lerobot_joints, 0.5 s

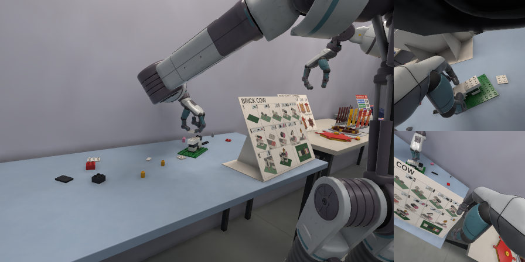R joints 84 56 -69 117 -104 79 -158, 594 -178 381, -17 -14 -98, 78 59 -22, 45, tips 21 26 153, 30 90 155, 5 91 154. L joints 46 46 -36 72 91 -98 -103, 617 398 99, 0 -1 -100, 43 90 -1, 13, tips 24 -34 134, 26 -79 136, 9 -55 79. Torso joints 557. Base. Camera -554 477 394, 97 -8 -24, -6 -99 9
{"right_j1.pos": 83.6, "right_j2.pos": 55.7, "right_j3.pos": -68.7, "right_j4.pos": 117.2, "right_j5.pos": -103.8, "right_j6.pos": 78.7, "right_j7.pos": -157.8, "right_grip.pos": 37, "right_thumb_x.pos": 21.0, "right_thumb_y.pos": 25.6, "right_thumb_z.pos": 153.3, "right_index_x.pos": 30.1, "right_index_y.pos": 90.3, "right_index_z.pos": 154.5, "right_middle_x.pos": 5.5, "right_middle_y.pos": 90.6, "right_middle_z.pos": 154.3, "left_j1.pos": 46.4, "left_j2.pos": 46.0, "left_j3.pos": -35.6, "left_j4.pos": 72.5, "left_j5.pos": 91.2, "left_j6.pos": -98.2, "left_j7.pos": -103.4, "left_grip.pos": 11, "left_thumb_x.pos": 24.3, "left_thumb_y.pos": -33.7, "left_thumb_z.pos": 133.7, "left_index_x.pos": 25.9, "left_index_y.pos": -79.4, "left_index_z.pos": 136.1, "left_middle_x.pos": 8.9, "left_middle_y.pos": -55.1, "left_middle_z.pos": 78.8, "t1.pos": 557.2, "forward.pos": 0.0, "left.pos": 0.0, "turn_left.pos": 0.0}

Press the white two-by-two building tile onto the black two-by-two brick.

{"right_j1.pos": 83.5, "right_j2.pos": 55.8, "right_j3.pos": -68.7, "right_j4.pos": 117.3, "right_j5.pos": -103.8, "right_j6.pos": 78.5, "right_j7.pos": -157.8, "right_grip.pos": 37, "right_thumb_x.pos": 21.3, "right_thumb_y.pos": 26.0, "right_thumb_z.pos": 153.3, "right_index_x.pos": 30.0, "right_index_y.pos": 90.1, "right_index_z.pos": 155.0, "right_middle_x.pos": 5.5, "right_middle_y.pos": 90.5, "right_middle_z.pos": 154.2, "left_j1.pos": 49.0, "left_j2.pos": 41.6, "left_j3.pos": -37.5, "left_j4.pos": 68.6, "left_j5.pos": 88.9, "left_j6.pos": -98.4, "left_j7.pos": -105.1, "left_grip.pos": 0, "left_thumb_x.pos": 24.3, "left_thumb_y.pos": -39.2, "left_thumb_z.pos": 130.7, "left_index_x.pos": 27.0, "left_index_y.pos": -71.1, "left_index_z.pos": 132.6, "left_middle_x.pos": 8.9, "left_middle_y.pos": -55.1, "left_middle_z.pos": 78.7, "t1.pos": 557.2, "forward.pos": 0.0, "left.pos": 0.0, "turn_left.pos": 0.0}
